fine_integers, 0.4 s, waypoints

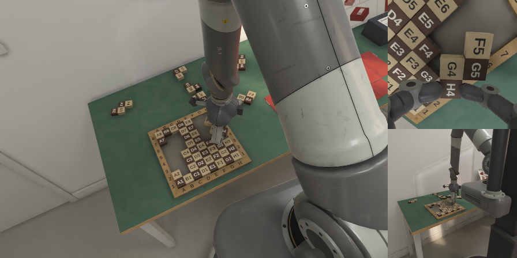R 474 20 60, 3 0 -100, 78 -62 2, 21, tips 0 -25 159, 30 126 156, 0 19 161, -30 125 157. Base. Camera 43 188 775, 55 -9 -83, -33 -94 -12
47365,1984,5971,28153,13631,340,2110,0,-2509,15868,3034,12612,15567,0,1932,16094,-3034,12481,15687,0,0,0

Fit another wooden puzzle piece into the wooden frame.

47362,1914,5847,22413,21812,354,667,0,-1812,15523,3034,12689,15490,0,855,15586,-3034,12775,15387,33,0,-2
